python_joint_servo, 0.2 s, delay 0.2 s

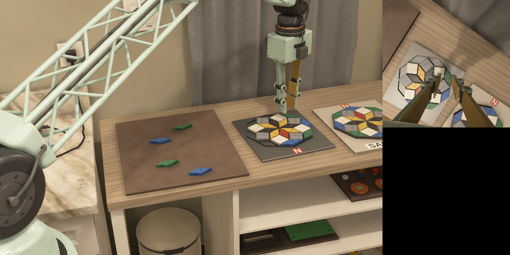R joints -19 64 55 0 60 -76, 1010 335 64, 0 0 -100, 100 7 0, 37. Torso joints 151. Camera -43 -733 792, 47 74 -48, 83 -56 -6
arm.servo_j([-0.328, 1.124, 0.966, 0.005, 1.051, -1.319])
arm.gripper.move(0.037)
torso.move(0.151)

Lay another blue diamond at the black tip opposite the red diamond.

arm.servo_j([-0.381, 1.000, 1.224, 0.003, 0.917, -1.365])
